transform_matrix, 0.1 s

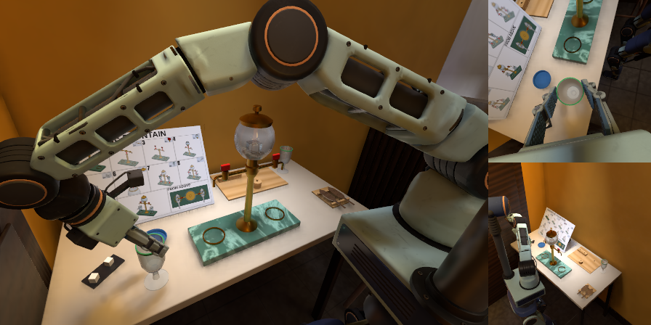R 229 536 140, 34 -37 -87, -74 -67 0, 57. Base. Camera -164 459 535, 84 -28 -46, -29 -96 6
matrix: 0.581 -0.740 0.338 0.229 -0.643 -0.672 -0.367 0.536 0.499 -0.004 -0.866 0.140; gripper: 0.057
base: 0.000 0.000 0.000

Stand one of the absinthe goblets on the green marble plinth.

matrix: 0.583 -0.738 0.340 0.242 -0.640 -0.675 -0.366 0.526 0.500 -0.004 -0.866 0.160; gripper: 0.048
